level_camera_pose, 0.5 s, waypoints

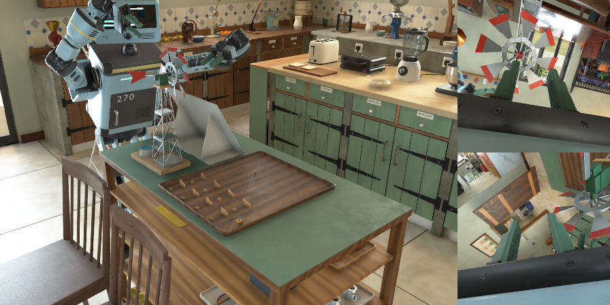R -344 239 1735, 74 44 -52, -15 85 50, 40. L -90 394 1857, -67 38 -64, 71 5 -70, 40. Base. Camera 1692, 0 40 92, 100 1 0
R414560684574544448485585550040 L477599714433538436571505430040 B500500500

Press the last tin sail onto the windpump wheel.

R413558683576539448489587549040 L480599716435542437571506430040
